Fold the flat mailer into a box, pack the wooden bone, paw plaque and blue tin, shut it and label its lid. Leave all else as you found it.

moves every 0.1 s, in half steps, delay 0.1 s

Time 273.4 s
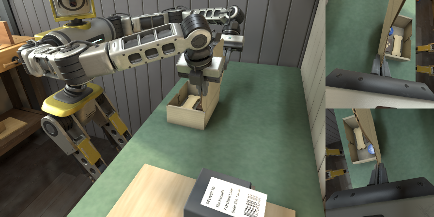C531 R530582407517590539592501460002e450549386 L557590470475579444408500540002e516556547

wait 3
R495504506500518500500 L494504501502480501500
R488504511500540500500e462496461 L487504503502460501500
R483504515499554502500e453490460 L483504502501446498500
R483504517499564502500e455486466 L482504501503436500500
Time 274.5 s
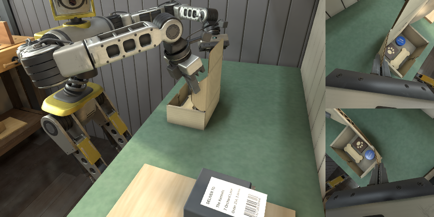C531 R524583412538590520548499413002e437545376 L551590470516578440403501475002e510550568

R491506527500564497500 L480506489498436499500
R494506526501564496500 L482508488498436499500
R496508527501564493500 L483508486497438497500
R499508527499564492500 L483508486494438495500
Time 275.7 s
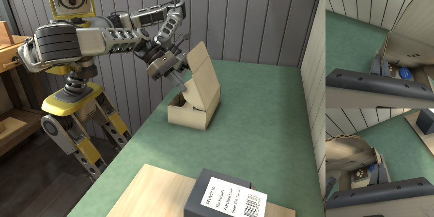C531 R517589426569564466453504412002e444537384 L540595467584545470468497405002e515549549

R493512502493496492500 L497510503498506490500e500500503
hold
hold
hold
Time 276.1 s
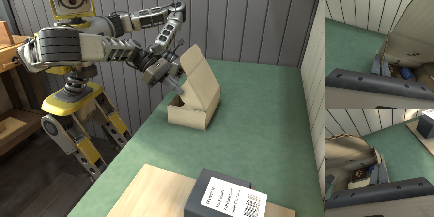C531 R515591426576555465456503410002e444538384 L539596467587535466464497407002e515550549

R502502501500498503512
hold
hold
hold
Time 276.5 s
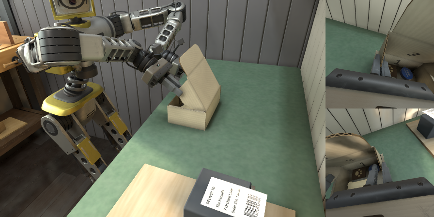C531 R516592426575556465456503410014e444538384 L539596467587535466464497407002e515550549

R492492504
R467474515
R452462508499490502500e463468486
R462466467496464512500e397474443
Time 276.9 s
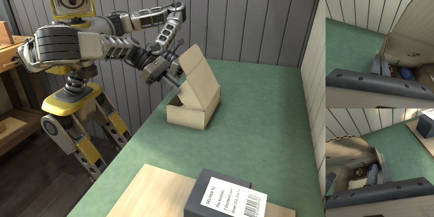C531 R512589427575556465457503410014e443536384 L539596467587535465464497407002e515550549

R482470437492444519504e352490419
R501466442493442518500e372496446
R515460459493448515500e415496472
R524458468493450515510e449498487
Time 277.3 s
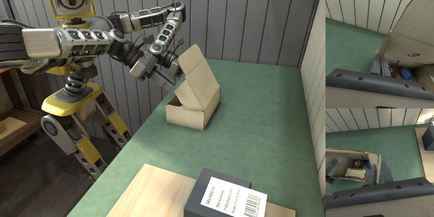C531 R508581418577563489490496401018e418532371 L539596467587535465464497407002e515551549

R534456476494450513500e484496497
R543456488494450513500
R548454498492446514510e548512508
R554454510491440518500e577524516
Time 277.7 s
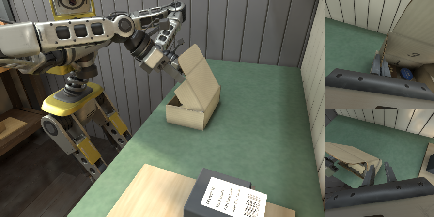C531 R515571412569571514528492404028e414532370 L539596467587535465464497407002e515550549

R557460525492436519511
R553476553492430519500
R545492575491430518507
R542504588492436517500
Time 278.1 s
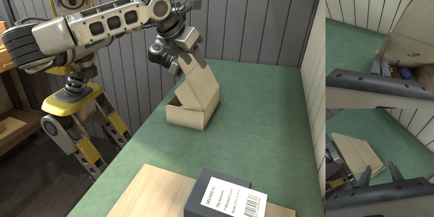C531 R526563418544581538571494429049e435535378 L539596467587535465464497407002e515551549

R540508594493448512500
R539512601495472506500
R539514601
R534516589
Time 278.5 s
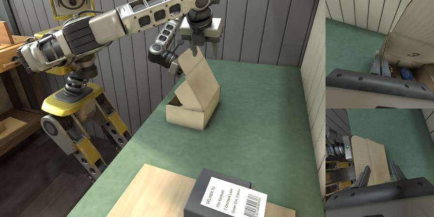C531 R535564440520586546592500461056e456536399 L539596467587535465464497407002e515551549

R526514570
R515508535
R505502509
hold
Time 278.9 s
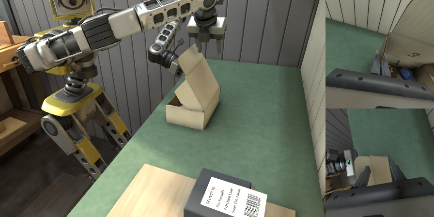C531 R540567455520587546592500461056e462537410 L539596467587535465464497407002e515551549

R501500498
R499500502
R485504506
R473510511
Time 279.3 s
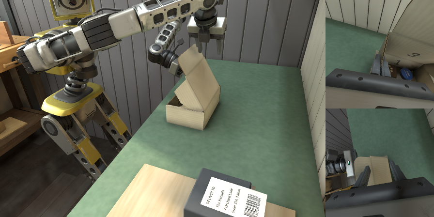C531 R540567455520587546592499461056e462537410 L539596467587535465464497407002e515551549

R467518512
R469526513e484498469
R473538511500498503500e489504476
R478546511
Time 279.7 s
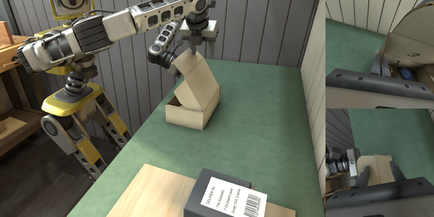C531 R535570457522586546592498460055e458536403 L539597467587534464463497407002e515551549

R488550506
R496550502497498503497
R501546498
R505538497499498502500
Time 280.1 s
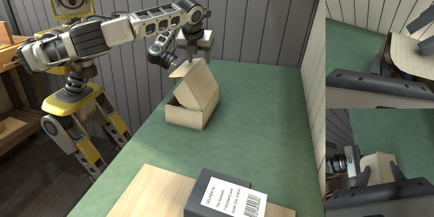C531 R532578459521586546592499460052e458539399 L538597467587534464463496407002e515551549

R505530497499500502497
R507520495
R507514498
R504510498
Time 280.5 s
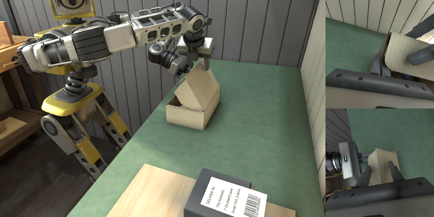C531 R533583458520586546592500460049e458541399 L539597467587535465463497407002e515551549

hold
hold
L502502501500500503511
hold
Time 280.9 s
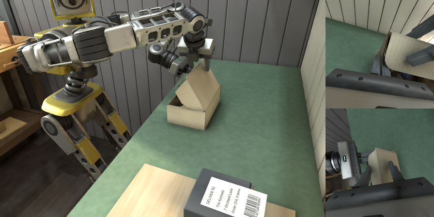C531 R533584458520587546592500460049e459541399 L539597467587535465464497407002e515551549

L501500498500500500500
hold
L492496501
L463484514
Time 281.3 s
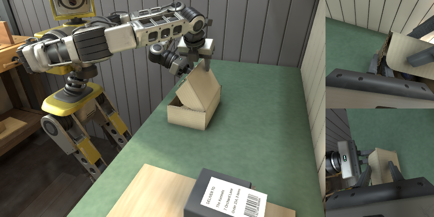C531 R533584458519587546592500460049e459541399 L540597467587536465464497407013e515551549

L439474525
L439474525e497484497
R503506500500500497500 L454480525500500503500
R499510502496500492500 L484486539502504517500
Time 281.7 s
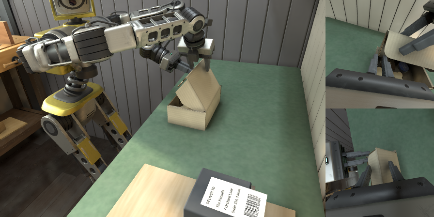C531 R533584458519587546592500460049e459541399 L529592472587536465464497407013e514548550

R492516504493500484496 L512486556504508534500
R487522507487500474500 L514484563504512549500
R484528507484500469490 L506480559502514558496
R482532506482500468500 L504476552501514560500
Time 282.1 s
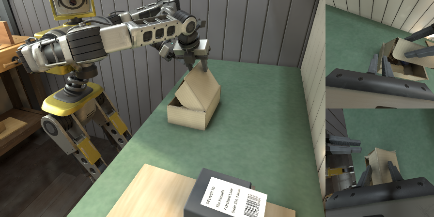C531 R531586459530586542591487461046e455540395 L528589483574556462460490409013e507545572

R482534506485500467500 L502472548502516558487
R485534506485500467500e483468496 L499468546502516558500
R486536504484500469500 L495464542502516561500
R490534502484500472500 L491462539502518561500
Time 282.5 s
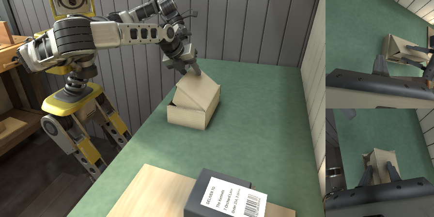C531 R527592461552579532584459463041e450534392 L529582494538581456459472413000e495546588

R493530502489498476500 L491462534503518557500
R496520502493498487500 L492474519502512535500
R499510502497500495500 L496492505500504513500
R500504500 L497502500500500503500
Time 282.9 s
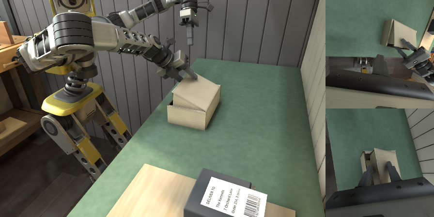C531 R525597462566571526575442468041e450533393 L527574501500589455462458417000e496545588

L500502500
hold
R501502498502500504511
R497502500509502520500e500506497
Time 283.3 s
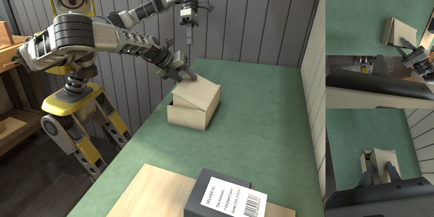C531 R525598462567570525574441468041e450533392 L527574501499589455463458417000e496545587

R494498501517502539500e503530487
R490500502521502548506e510552485
R488506506522500546500e515550494
R485514509519498541509e514538501
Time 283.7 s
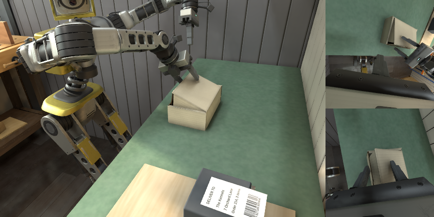C531 R524597462548581533585464462059e451539390 L527574501499589455463458417000e496545587

R482524509511498527500e512532502
R484532507506500512500e506522499
R489538504503500505500
R493536502500500503500
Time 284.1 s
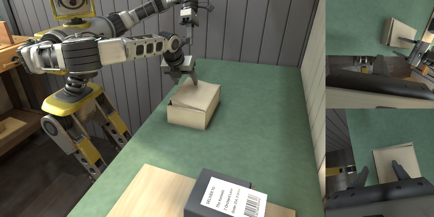C531 R521601464531586541591486460068e453545390 L527574501499589455463458417000e496545587

R497522500
hold
hold
R499474494
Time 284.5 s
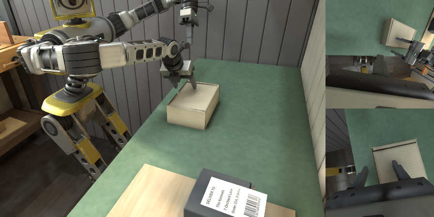C531 R520605464531585542591486460068e453547390 L527574501499589455463458417000e496545587

R505442491505504504496
R527436501534520502500
R550456512564538503496
R570460502576550502500
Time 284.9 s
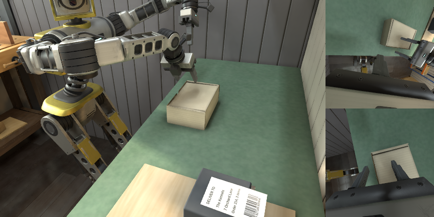C531 R523595464533581549588492453064e452547388 L527574501499589455463458417000e496545587

R583452487574556501495
R593446467571558498500
R598446448569560494496
R598448433566562494500
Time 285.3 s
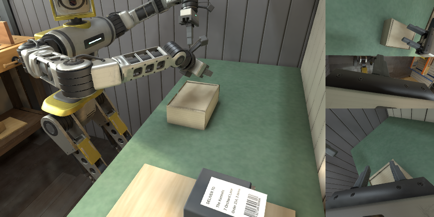C531 R540585461557547567562528427055e449558384 L527574501499589455463458417000e496545587

R594450424563562495496
R586456418559560494500e516412528
R578460409556558491495
R574468395553564491500
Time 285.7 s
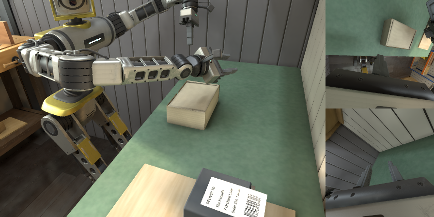C531 R561575445586515549529564429047e451551386 L527574501499589455463458417000e496545587

R565478391555568493496
R553488393555570493500
R539502400552570493496
R522516412547568496500
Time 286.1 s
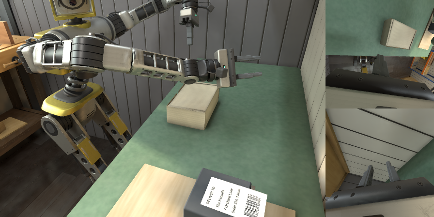C531 R575569422600497503504589454038e457546395 L527574501499589455463458417000e496545587

R508524427542566498497
R494530441540564499500
R482534455534558499497e529526554
R474534466528552500500
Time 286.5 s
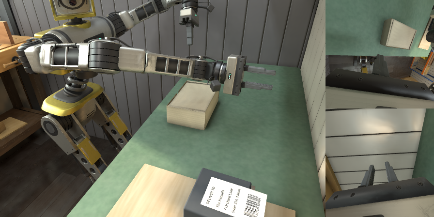C531 R578574404588502453491599489031e464553405 L527574501499589455463458417000e496545587

R469532475523548500500
R476524486516534503500
hold
R498500499500504500500
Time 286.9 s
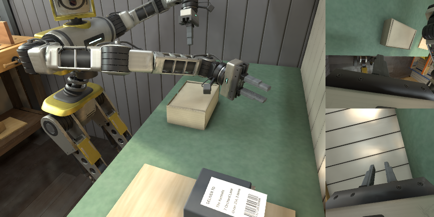C531 R572581398568514428491599510028e468558415 L527574501499589455463458417000e496545587

hold
hold
hold
R498500499 L500500497
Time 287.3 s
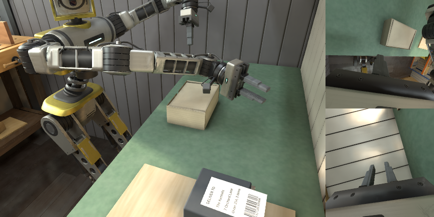C531 R572581398566514426491599510028e469558416 L527574501499589455463458417000e496545587

B499500501
R500500497 B499500503
R500498497 L498500499 B500500504
R497500495 L501500496500502500500 B501500505
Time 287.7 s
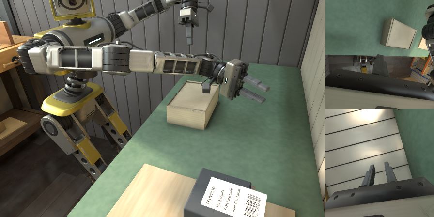C531 R572581399567514427491599510028e468558416 L527574501499589455463458417000e495545588

R495500491500502500500 L501500493 B500500506
R493500487 L501500493500502500500 B500500507
R493500487500502500500 L499500492500502500500 B500500507
R493500484500504500500 L502500488500502500500 B500500509
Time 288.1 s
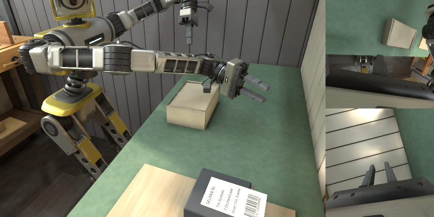C531 R572581399567514427491599510028e469557415 L527574502499589455464458417000e494544588

R491500482 L503500487500502500500 B500500510
R488498483500502500500 L501500486500504500500 B500500511
R485500477500504500500 L501500483500504500500 B500500512
R486500476500506500500 L501500483500504500500 B500500513
